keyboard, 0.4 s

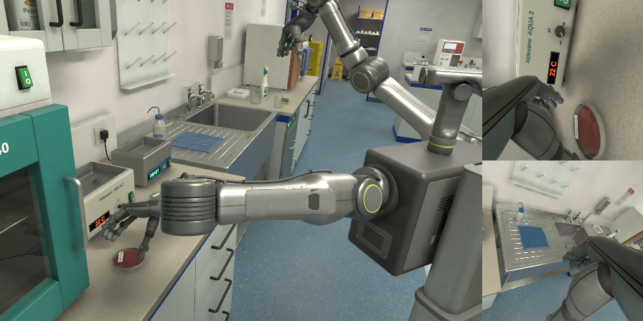R 200 142 1435, 0 100 0, -44 0 90, 114, tips 18 -13 147, 25 124 148, 5 125 149, -15 125 145, -33 123 122. L -288 643 847, -41 74 -53, 82 5 -57, 105, tips 18 6 148, 25 -117 149, 5 -117 149, -15 -118 145, -33 -118 125. Camera 694, 3 39 92, 100 -7 0

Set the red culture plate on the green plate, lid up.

L> d8 f18 s5 x1
